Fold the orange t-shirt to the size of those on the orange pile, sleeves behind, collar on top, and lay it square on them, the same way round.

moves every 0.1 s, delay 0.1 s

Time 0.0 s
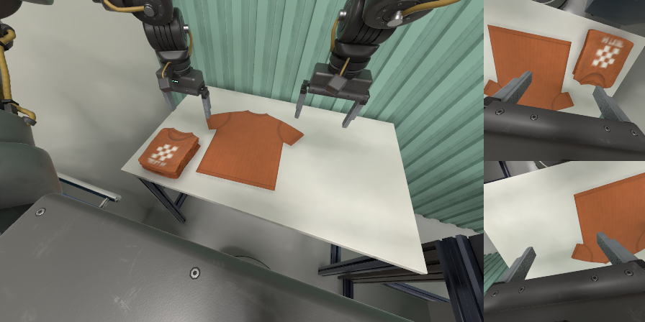C555 R550580339500600500405500531110e575483281 L459591360500600500405500530110e405508333 E518554

hold
E510498
E534493
E567486
E600479
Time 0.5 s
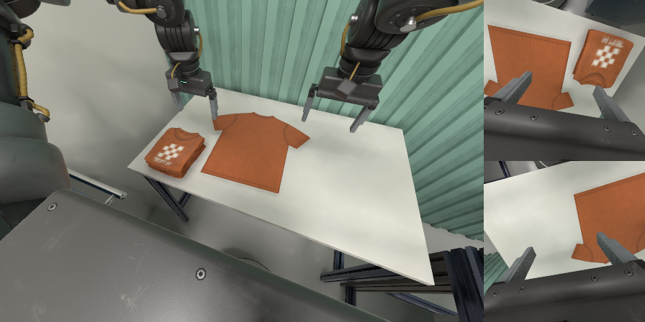C554 R558580335500600500407500537110e578484275 L468591363500600500407500537110e413508339 E522553

E620475
E624474
E611477
E580483
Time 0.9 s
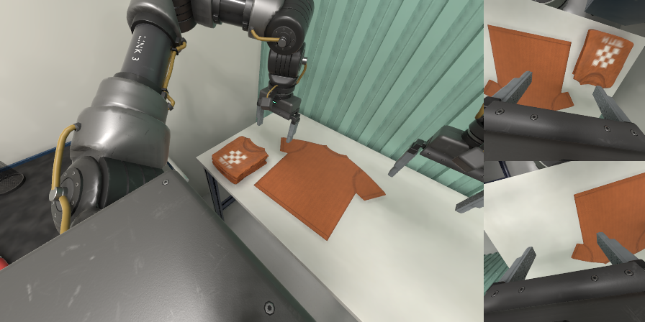C547 R603582288500600500440500580110e589486226 L541593358500600500440500580110e481510367 E553547

hold
hold
hold
hold
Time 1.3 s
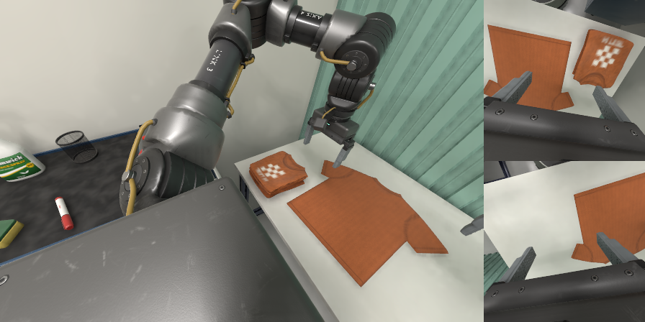C545 R611583270500600500453500588110e588486212 L560594350500600500453500588110e503511367 E562545

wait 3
E495502
E475506
E444512
E409519
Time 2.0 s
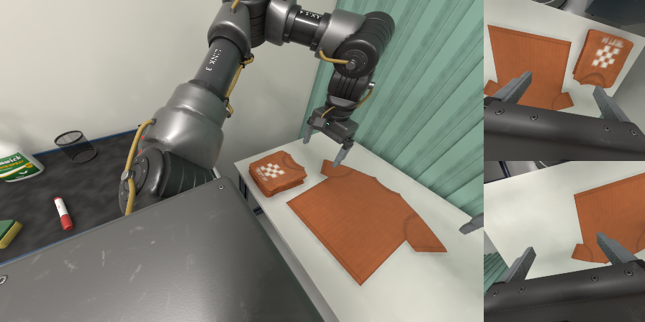C546 R608583276500600500449500586110e589486217 L554594353500600500449500586110e496511368 E559546

E380525
E361529
E355530
E362529
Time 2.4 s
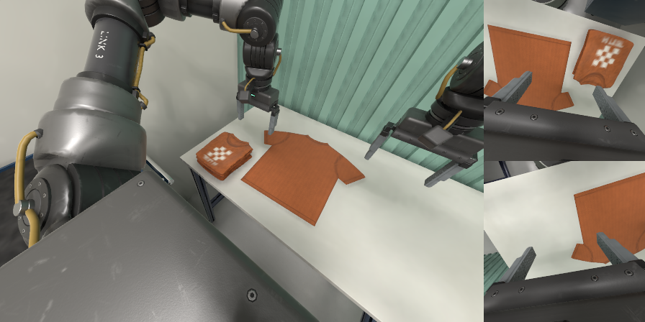C552 R573581324500600500414500551110e584484262 L489592365500600500414500551110e430509351 E531552

E382525
E414518
hold
hold
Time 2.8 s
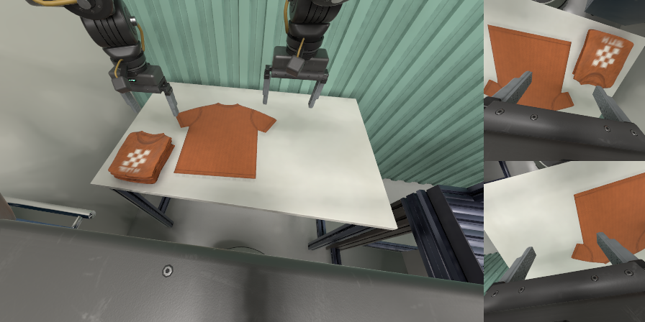C557 R525579348500600500400500508110e561482298 L431590349500600500400500508110e385507310 E505557

hold
hold
hold
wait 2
B500500502
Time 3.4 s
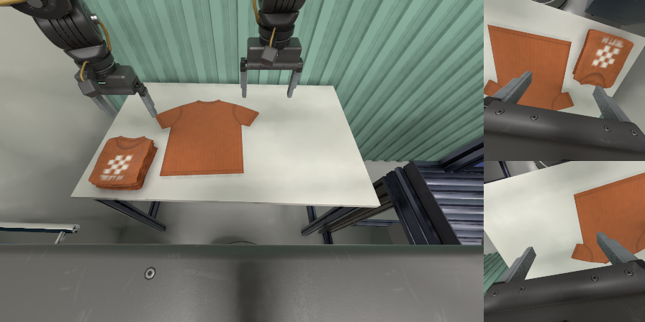C558 R516579350500600500400500500110e556482303 L422590343500600500400500500110e379507301 E500558

B500500512
B500500528
L498500499 B500500544
R496499499 B500500557
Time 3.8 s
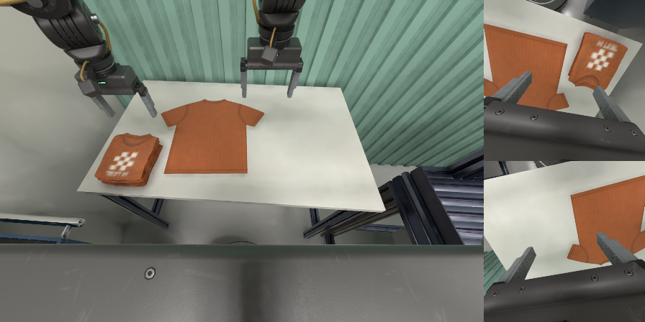C558 R515579350500600500400500500110e557482301 L422590343500600500400500500110e379507303 E500558

B500500566
L498500499 B500500571
R500500500 B500500568
R501500500 L501499499 B500500562
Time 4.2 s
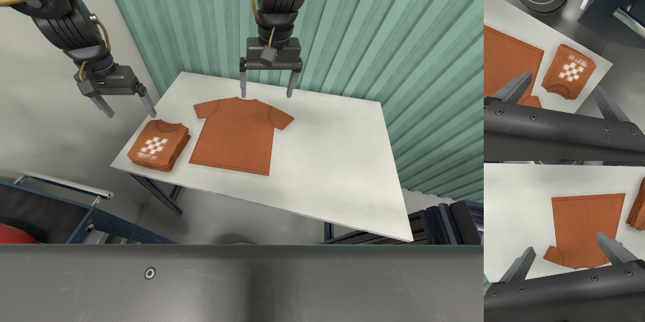C558 R515578350500600500400500500110e556482303 L421590343500600500400500500110e379507301 E500558

B500500551
B500500537
R502500500 L502500501 B500500520
R503500500 B504500505
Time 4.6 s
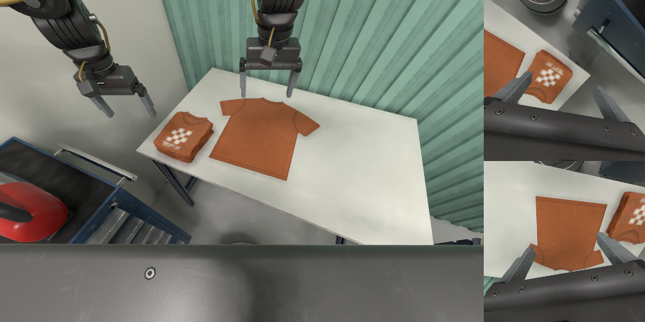C558 R515578350500600500400500500110e557482302 L421590343500600500400500500110e379507302 E500558

R504500500 L504499501 B515500499
L503500502 B530500498
B544500499
B554500499
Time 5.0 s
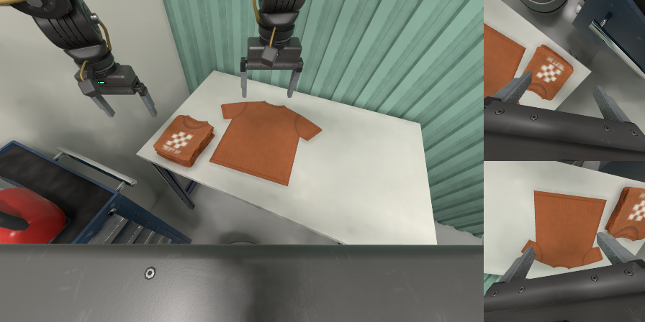C558 R515578351500600501400500500110e556482304 L422589344500600501400500500110e378507303 E500558

B559500499
B560500499
B556500499
B548500499
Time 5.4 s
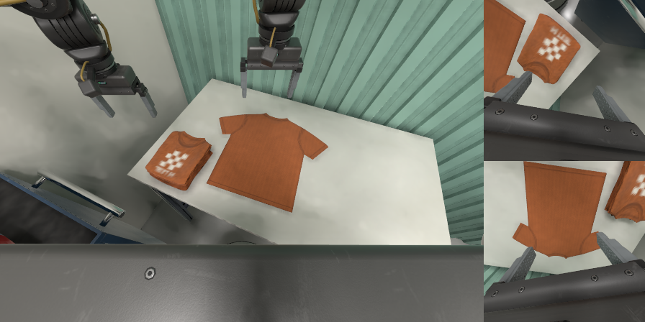C558 R516579350500600500400500500110e556482299 L422590343500600500400500500110e379507298 E500558

B535500499
B521500500
hold
hold
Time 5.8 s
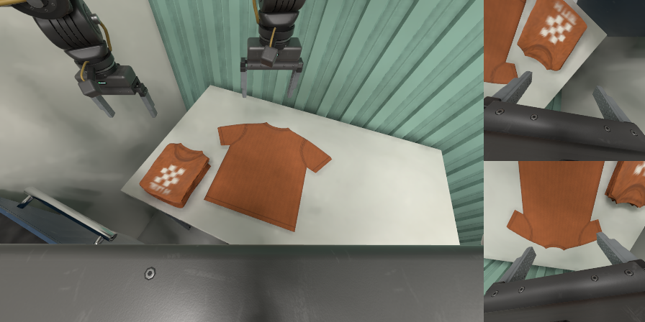C559 R516579350500600499400500500110e556482300 L422590343500600499400500500110e379506300 E500558

hold
hold
hold
hold
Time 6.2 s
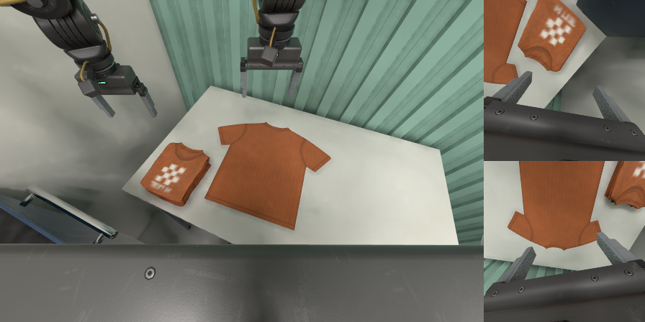C558 R515578350500600500400500500110e556482303 L422590344500600500400500500110e379507302 E500558

hold
hold
hold
hold
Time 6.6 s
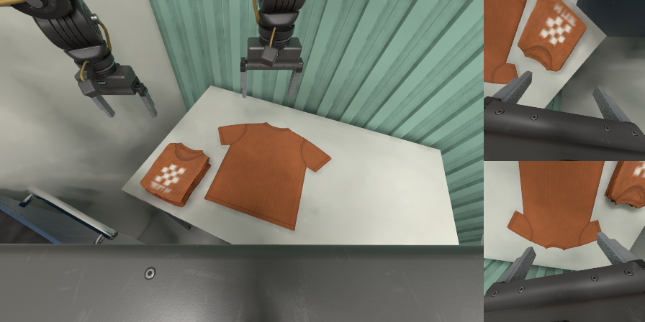C558 R516578350500600500400500500110e556482303 L422590344500600500400500500110e379507302 E500558

hold
R499502500500502500460 L501501501500502500460
R498503498500504500460 L503502501500504500460
R497504496500507500460 L504504502500507500460
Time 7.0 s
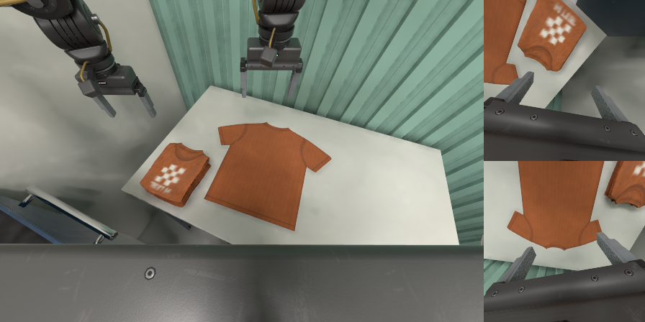C558 R515579350500600500400500503100e556482303 L422590344500600500400500503090e379507302 E500558

R496506496500509500460 L505505504499510500460
R495508495500512500460 L507507505499512500469
R495510495500514500469 L508508506499514500500
R493511494500517500500 L509509506500516500500
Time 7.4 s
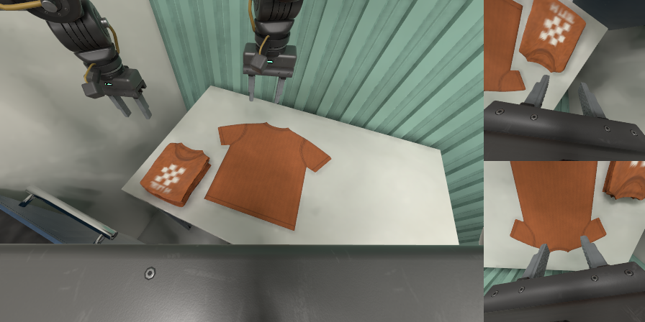C558 R513582348500600500402500518042e556484304 L425593345500600499402500519045e382508305 E500558

R493512493501519500500 L510510507499518500500
R492513491501519500500 L511511507499519500500
R492513492500519500500 L512511508499520501500
R492514492500520500500 L512511508500520501500e516501511
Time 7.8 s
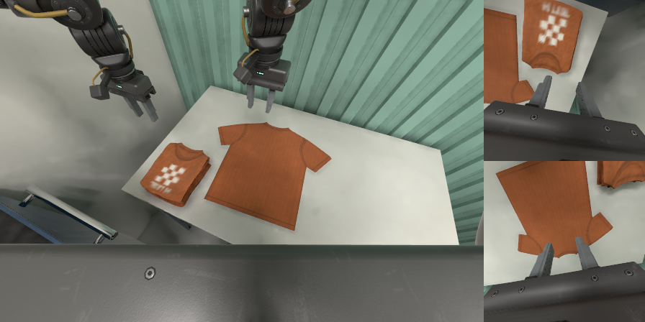C558 R511586345500600501408500540040e556486307 L428596348499600498408500540045e385509308 E500558

R492514492500520500500 L512511508500520500500e516500510
R491513492500520500500 L511511508499520500500
R491513492500520500500 L511511508499520500500
R491514492501520500500 L511511508499520501500
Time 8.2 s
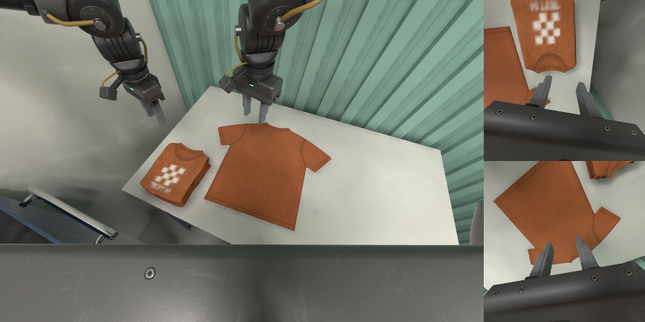C558 R507593342501600500426500567040e554491311 L433602352498600497426501567045e393510314 E500558

R492514492500520499500 L511511508500520501500
R492513492500520500500 L511511508500520501500
R492513491500520500500 L511511508500520501500
R492513491501519500500 L511511508500520501500
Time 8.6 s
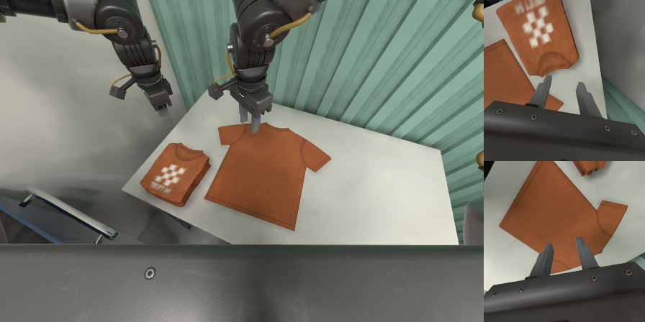C558 R504598339501600500444500583040e552495313 L437606355496600497444500583045e398512317 E500558

R491513492500519500500 L511511508500519501500
R492513492500520500500 L511512508500519501500
R491514492500520500500 L511512508500520501500e512511509
R492514492500520499500 L511511508500520501500
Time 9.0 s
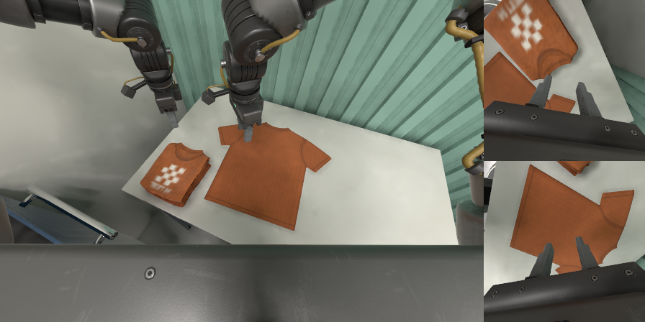C558 R500603336502600500469500595040e550499316 L442610358494600498468500595045e405514320 E500558

R492514492500520499500 L511511508500520501500
R491513492500520500500 L511510509500520501500
R492513491500519500500e492510504 L511511508500520501500
R492513491500519500500 L511511508500520501500e512509506
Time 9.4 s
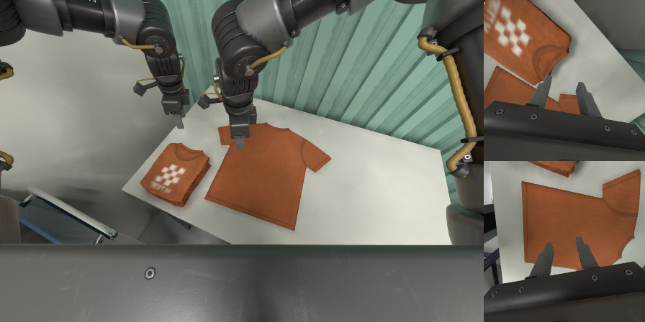C558 R497609333502600500496501600040e547504318 L446615361492600500496500600045e410518323 E500558

R492513492500520500500 L511511508500520500500e510514507
R491514492500520500500 L511511509500520500500
R491513492500520499500 L511511509501519501500
R491514491500520499500 L512511509501519501500
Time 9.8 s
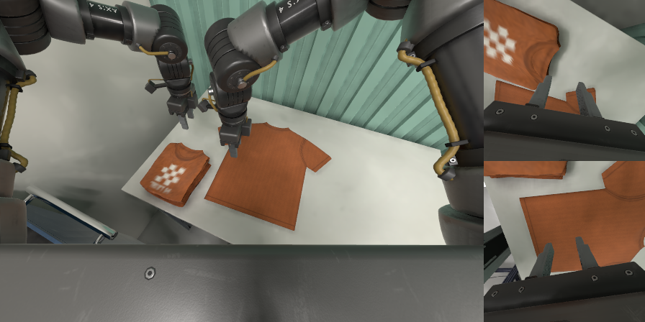C558 R493615329503600499527501596040e543510320 L451620365491600502527500596045e417522326 E500558

R492513491500520500500 L512511508501520501500
R492513492500519500500 L511511508501520501500e509513505
R492513492500519500500 L511511509501520501500
R491514492500520500500 L511512509501520501500
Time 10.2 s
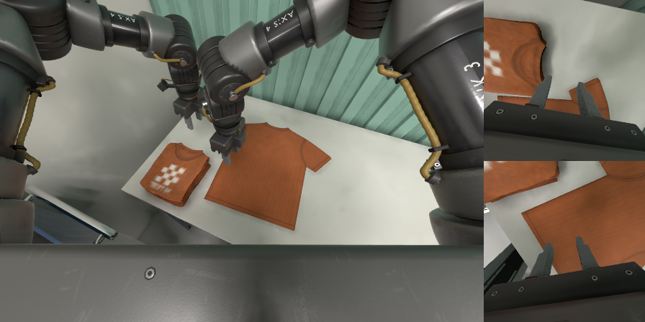C558 R490620326503600498552500585040e540516322 L456624369491599505553500585045e421526328 E500558

R491513492500520500500 L511511509501519501500
R492513491500520500500 L512511508501520501500e510511504
R492513491500519499500 L512510508501520500500e507513504
R491514492500520500500 L512511508501520500500
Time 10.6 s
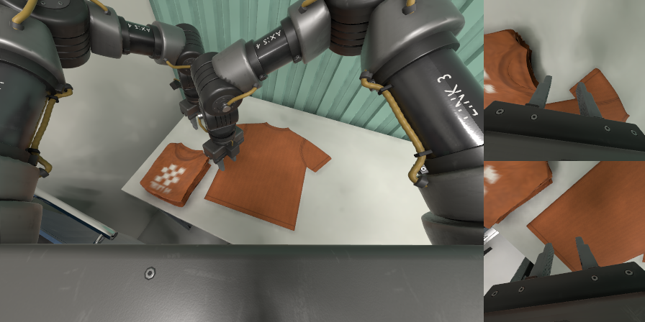C558 R487625323502600497572500570040e538521324 L459628372491599508572500570045e425529329 E500558

R491514492500520500500 L511511509501519500500
R492513492500520500500 L511511509501519501500e510512503
R492513491500520500500 L512511509501520501500e507515503
R491513491500520500500 L513511508501520500500
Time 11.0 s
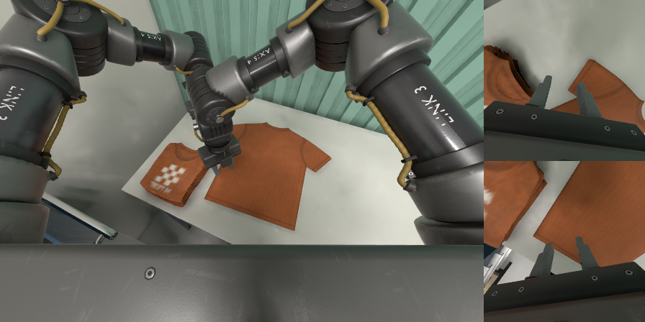C558 R483631319502600496590500544040e534529325 L465634376494599512589500545045e429535331 E500558

R491513492500519500500 L511511508501520500500
R491514492499519500500 L511511508501520500500
R491514492499520500500 L512511508501520500500
R492513492500520500500 L513510509502520500500e506511501
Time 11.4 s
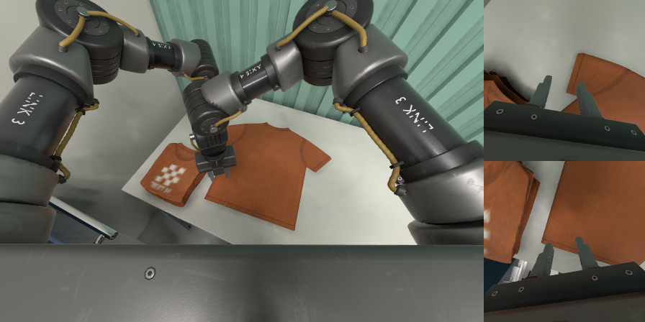C558 R479636316501600495598500518040e532536325 L470638379497599514598500518045e433538331 E500558

R492513492500520500500e492513499 L512511509502520500500e506514501
R491513492500519500500 L512512508501520500500e506514501
R491513492500519500500 L512510508501519500500e507513501
R492512492500518500500 L511510507501517500500e506513501
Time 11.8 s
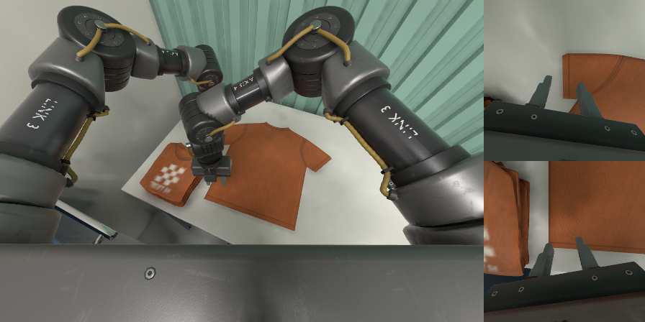C558 R476640313500600495600500495040e530540325 L474641382501599516600500494045e435542332 E500558

R494510494500516500500 L510508506501515499500
R495509494500513500500 L509508505501513499500
R495508496500511500500 L507506504501511500500e503512500
R496506496500508500500 L505504504501509500500e502509500
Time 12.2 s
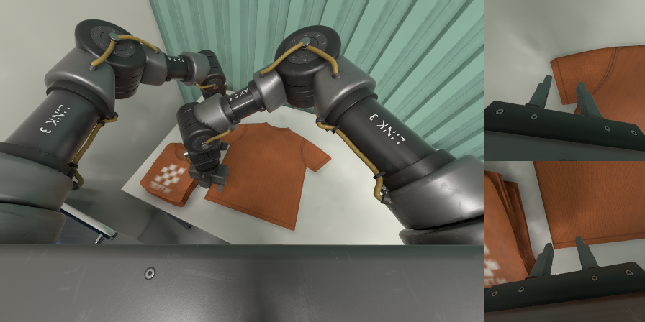C558 R473645311499600495596500472040e527547324 L478646385505599516596500472045e438548332 E500558

R497504497500506500500 L503503503500506500500
L502502501500503500500
hold
L500500500
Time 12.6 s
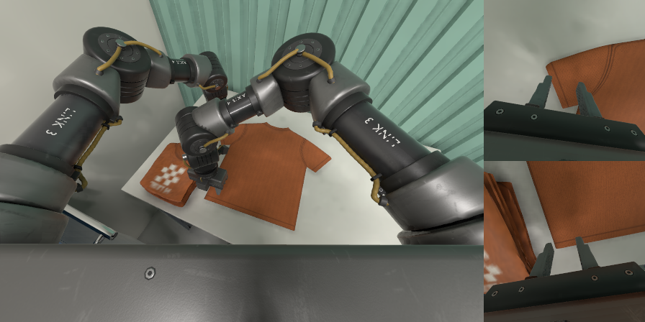C558 R473646310498600495594500467040e526548324 L479646385506599516594500467045e439549332 E500558

hold
hold
R500505500 L500504499
R501510500 L500509499
